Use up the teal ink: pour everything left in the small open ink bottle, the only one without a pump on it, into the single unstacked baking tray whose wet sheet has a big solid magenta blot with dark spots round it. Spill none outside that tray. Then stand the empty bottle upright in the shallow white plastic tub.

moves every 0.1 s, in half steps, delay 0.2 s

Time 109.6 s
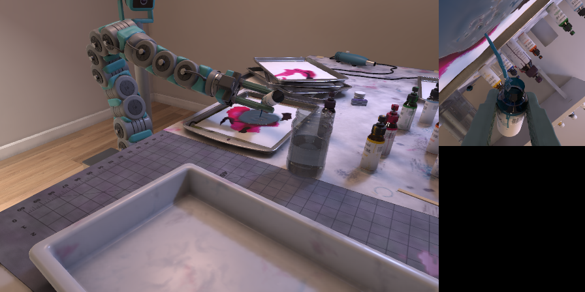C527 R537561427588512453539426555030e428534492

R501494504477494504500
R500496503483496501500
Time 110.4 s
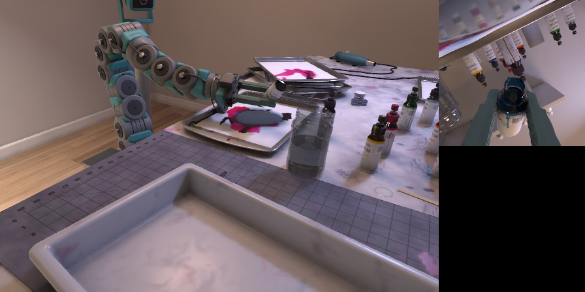C527 R538558429591501459536448578030e431535495

hold
hold
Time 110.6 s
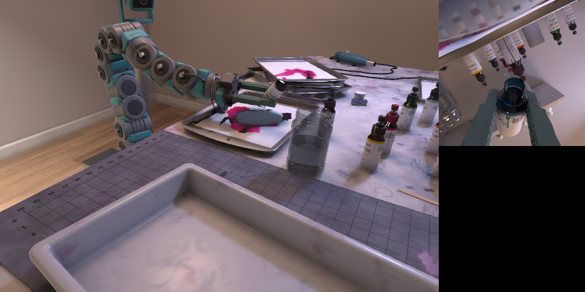C527 R538558429591501459536448578030e431535495

R502498499
hold
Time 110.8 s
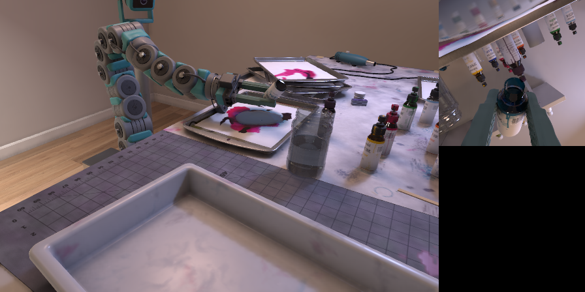C527 R538558429591501459536448578030e431535495

hold
hold
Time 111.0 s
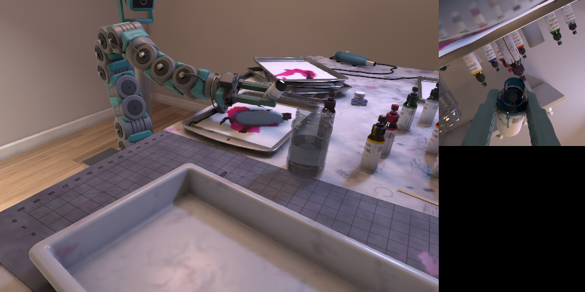C527 R538558429591501459536448578030e431535495

R497502497507502499500
R496504493517506499500
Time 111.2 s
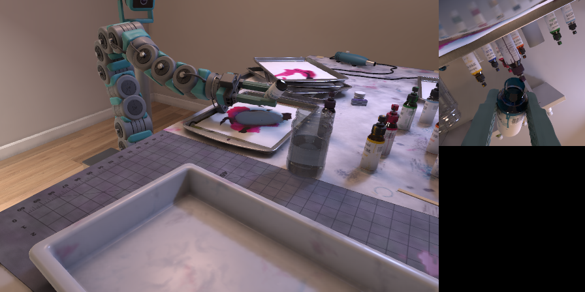C527 R538558429591501459536448578030e432535495

R497504490526510499500
R494508490533512498500
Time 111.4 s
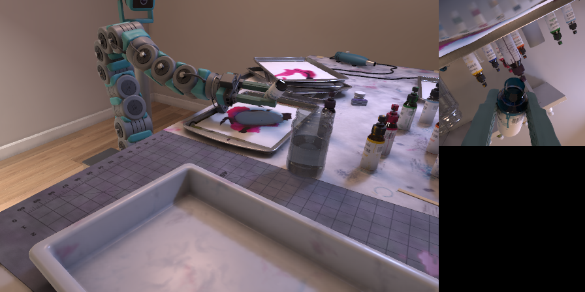C527 R538558429591502458536446576030e431535495

R492506488536514496500
R491504487535514494500
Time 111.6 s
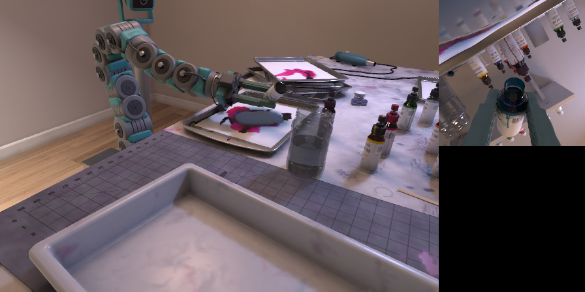C527 R538559428589506456538439570030e430534494

R491502487535514494500
R491500487535514494500
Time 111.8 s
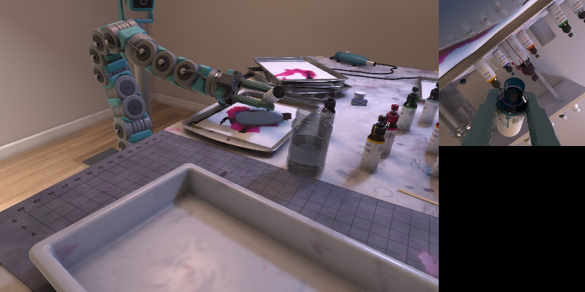C527 R537559427587510452540430559030e429533494

R493498485533514493500
R490500485535514491500
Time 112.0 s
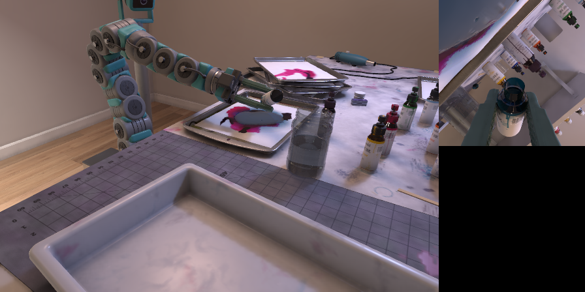C527 R536560425585515450541422547030e428533493

R491498487535514491500
R490494485532514491500
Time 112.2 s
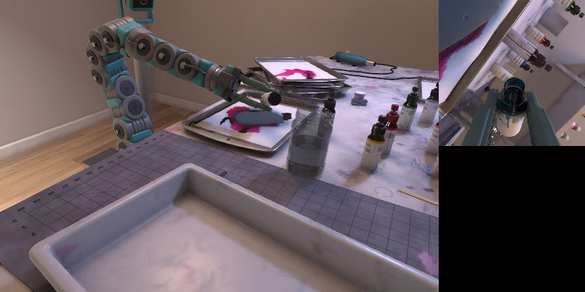C527 R536560424584518448541417537030e428532493

R490490485532516491500
R488492486533516490500
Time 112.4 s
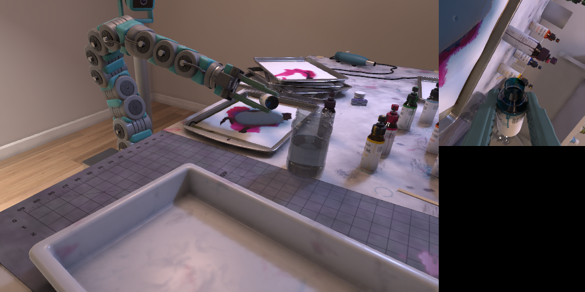C527 R534560422581524446540411520030e427531492

R488490486532516488500
R487488485532516488500
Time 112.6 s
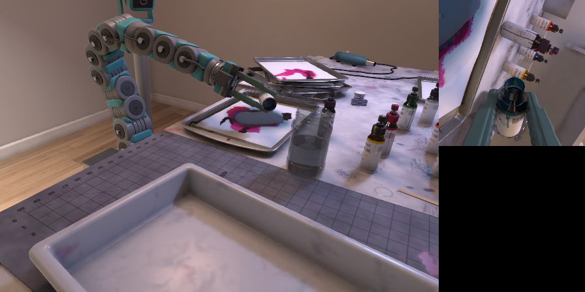C527 R533559421579528445537408507030e428530492

R489486483532516488500
R487490482532516488500
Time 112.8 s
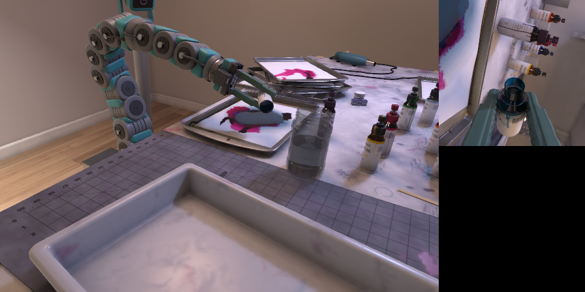C527 R532558419577532444533406493030e428529492

R487488479529518488500
R485488476529518488500
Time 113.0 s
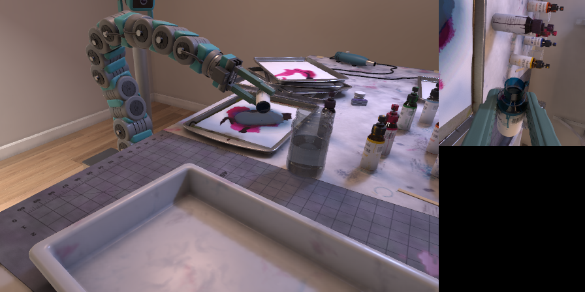C527 R531557418575535444528406479030e428527491

R485488473528520487500
R481488469528520487500
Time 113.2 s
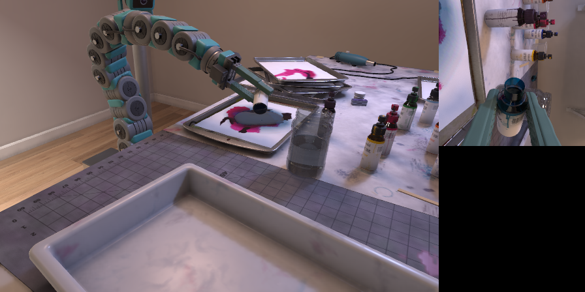C527 R529555415573538443522408467030e429526491

R481482466527522485500
R479484463527522485500
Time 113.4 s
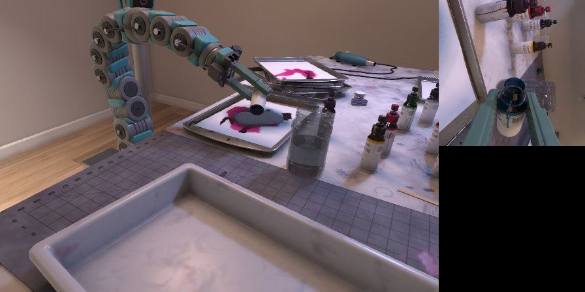C527 R528554413571541443515412455030e430525490

R478484459527522485500
R477482454525522484500
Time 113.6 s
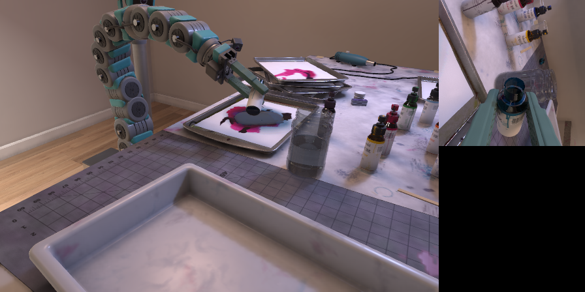C527 R526552409568544442506417445030e431524489

R476486450524524485500
R476482447523526483500
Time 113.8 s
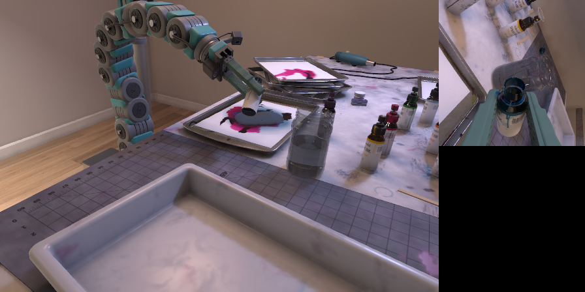C527 R524550405566546441497423436030e433523487

R473480441521526482500
R472482437521524482500
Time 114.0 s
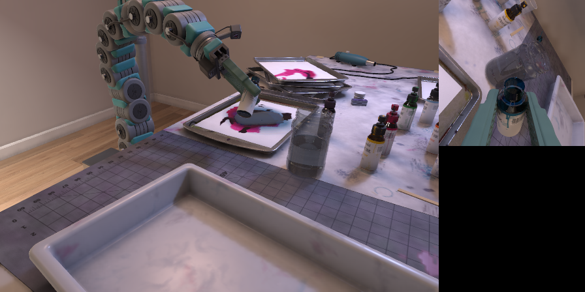C527 R521549399564548440486430430030e434522485

R471480432518526482500
R471484432518528482500
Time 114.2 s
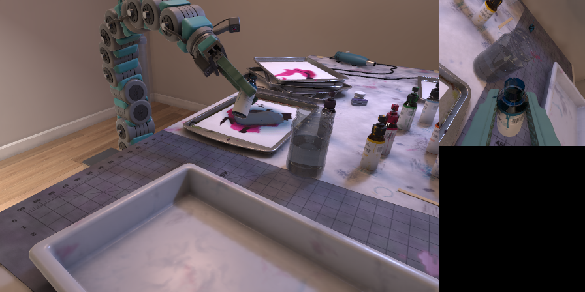C527 R518547393561549438475438426030e436522482

R470484431517526480500
R470490428517526480500
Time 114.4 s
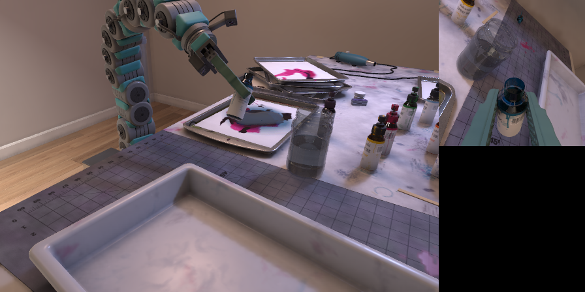C527 R515545385558550436464446424030e438522477

R469492427516528481500
R469496427516530481500
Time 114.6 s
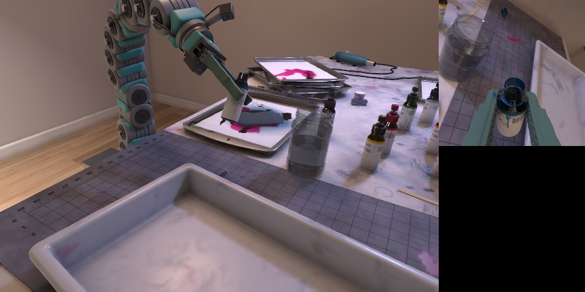C527 R512544378555551434452454425030e440522473

R468498422513530481500
R467502421513530481500
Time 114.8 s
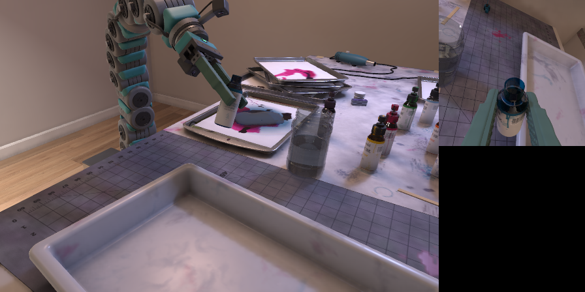C527 R509543369552552432442463427030e442523467

R467512415513530481500
R466514414511532482500
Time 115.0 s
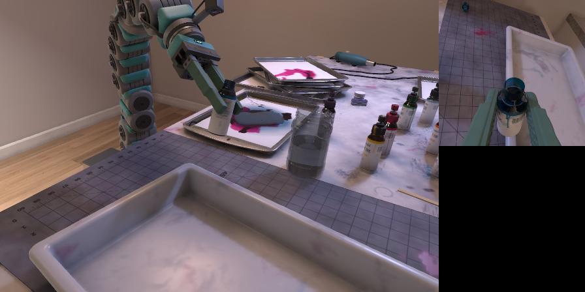C527 R507542363549552430434470431030e444524462

R463526411509532482500
R464538415507530484500
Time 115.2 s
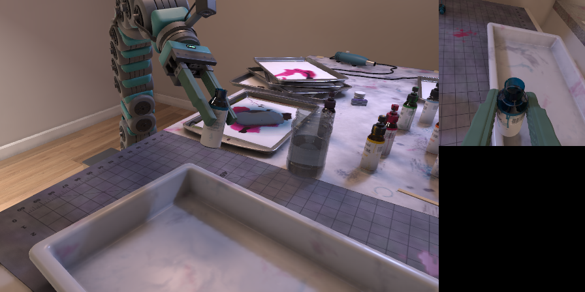C527 R503543354544553428425479438030e447526455

R469554424505528485500
R475562437504524486500
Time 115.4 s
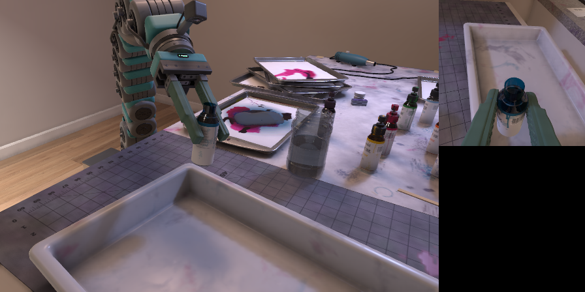C527 R498547341538554424415488449030e450530447

R483560462502514490500
R491552484502506496500
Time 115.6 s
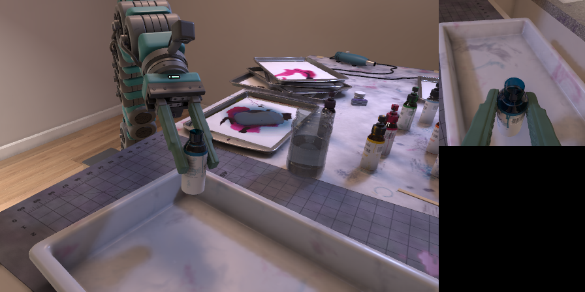C527 R495553332532554422409495458030e451534441

R496536495500504500500
R499524498500502500500
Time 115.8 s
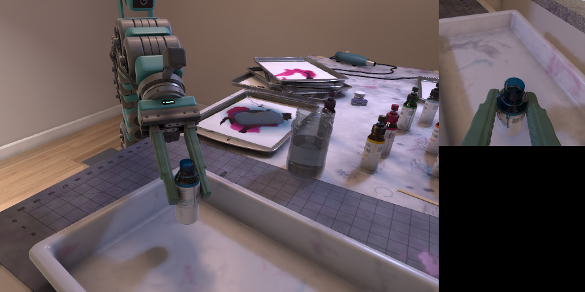C527 R493559328530554421407499463030e451536438

R498518501
R498514501
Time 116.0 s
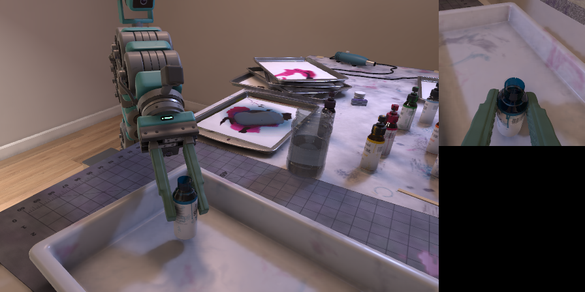C527 R493565326529554421406500466030e451537438

R500506503
hold
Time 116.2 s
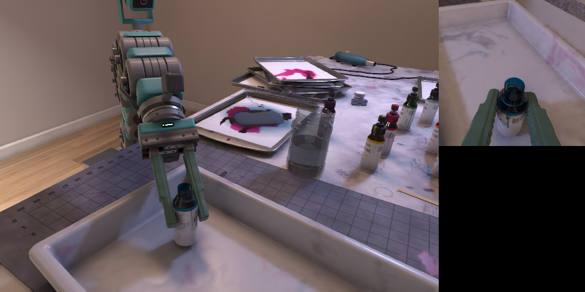C527 R493566326529554421406500466030e451538438

hold
R500498500500500500500
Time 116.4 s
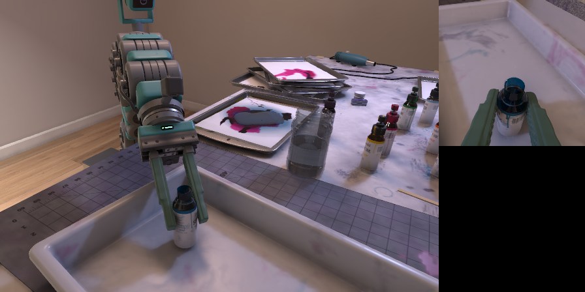C527 R492567326529553420406500466030e451538438

hold
hold
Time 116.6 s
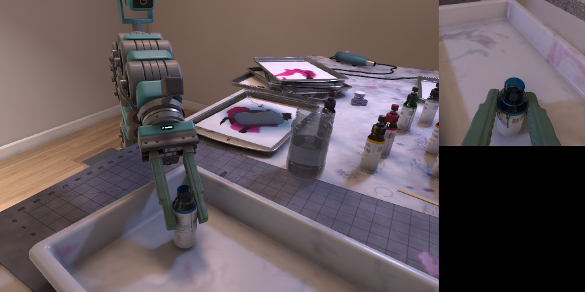C527 R492567326529553420406500466030e451538438

hold
R498498501
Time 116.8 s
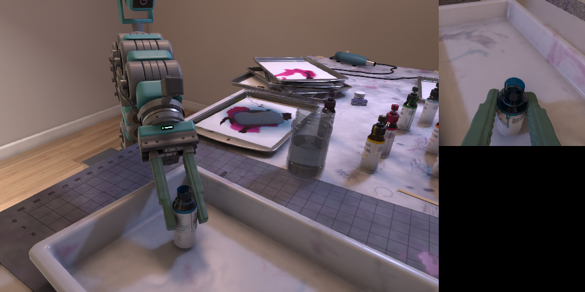C527 R492567326529553420406500466030e451538438

hold
hold
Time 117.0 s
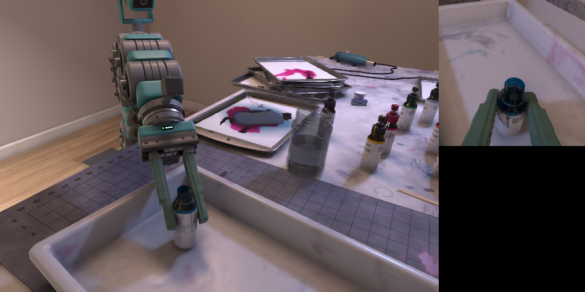C527 R492567326529553420406500466030e451538438

hold
hold
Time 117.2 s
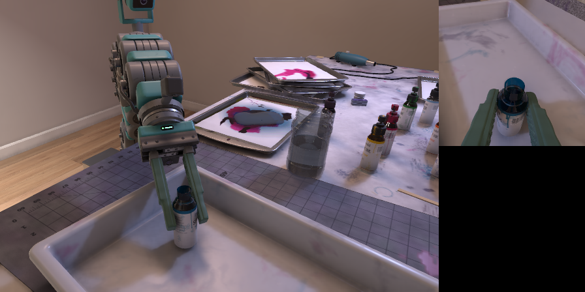C527 R492567326529553420406500466030e451538438

R498498501500500500540
R498498501500500500540
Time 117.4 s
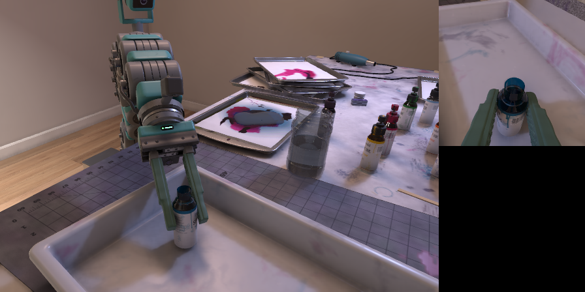C527 R492567326529553420406500466030e451538438

R498498501500500500540
R500496503500500500540
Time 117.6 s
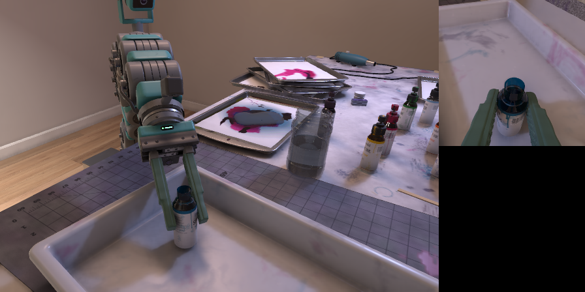C527 R492567326529553420406500466030e451538438

R500494503498500501536
hold
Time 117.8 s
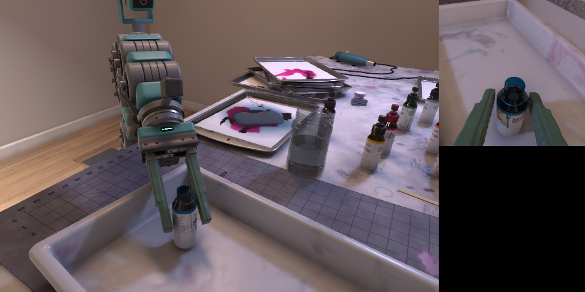C527 R492568325529553421406500466043e451538438

R498496501500500500500
hold
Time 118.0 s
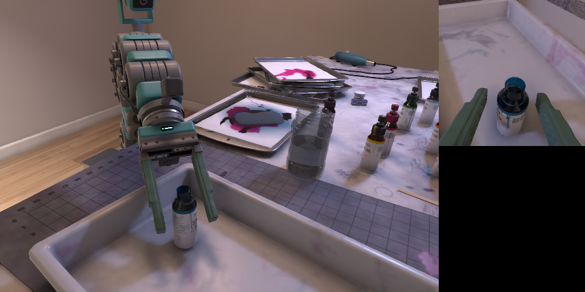C527 R492568326529553420406500466061e451538438

R500498503
hold
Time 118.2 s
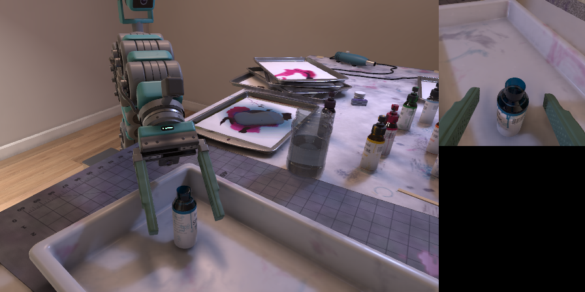C527 R492568326529553420406500466075e451538438

R498492507
R495484515
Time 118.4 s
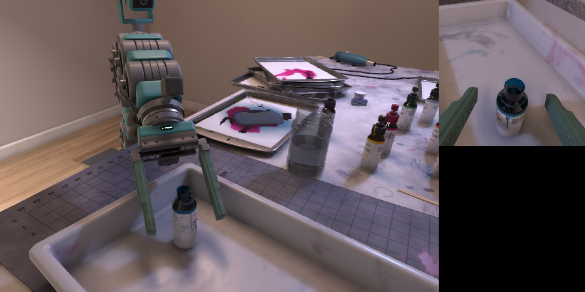C527 R492568326529553420406500466079e451538438

R492472525
R489456530
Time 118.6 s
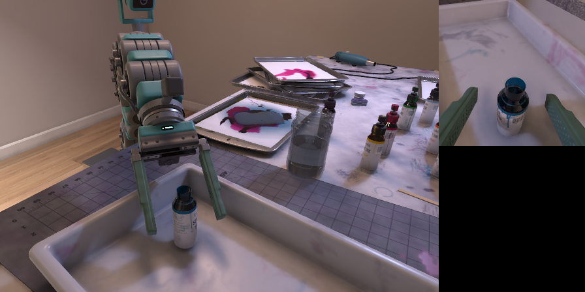C527 R492567326529553420406500466079e451537439

R487442534
R486430539
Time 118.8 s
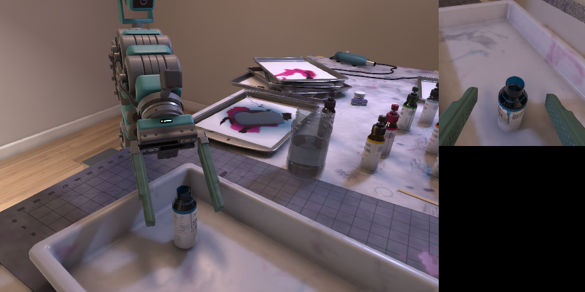C527 R492565328529553420406500466079e450536441

R487424540
R489428536
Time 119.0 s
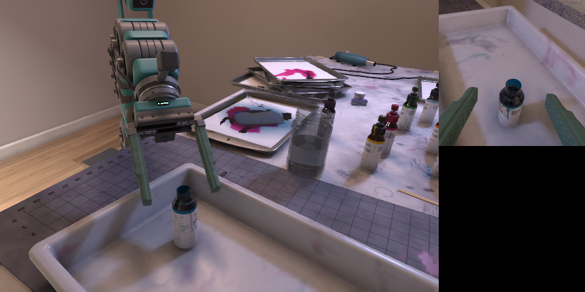C527 R490558332529553420406500466079e449533444

R489436528501500502500
R493454519
